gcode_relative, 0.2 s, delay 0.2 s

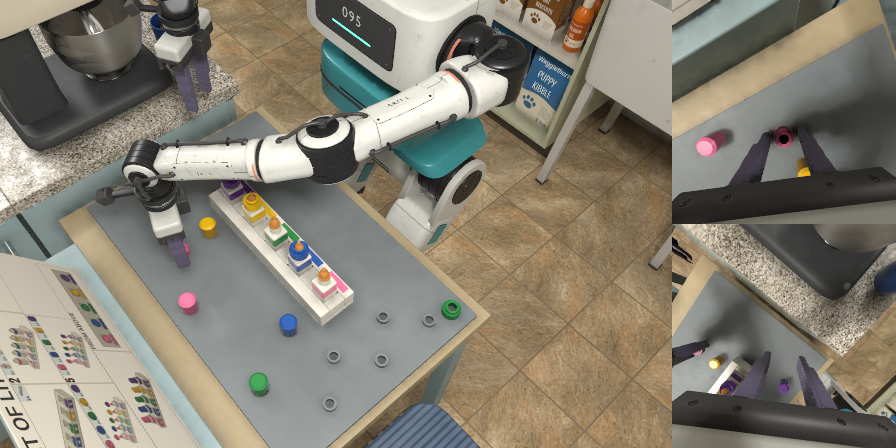R 360 -218 177, 0 0 -100, -87 -50 0, 48. L 559 -34 25, 0 0 -100, -34 -94 0, 52. Base. Camera 745 640 1019, -38 -43 -82, -76 66 1

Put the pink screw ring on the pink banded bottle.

T2 G91 G1 X0.0 Y0.0 Z0.0 A0.0 B0.0 C0.0 S0.0
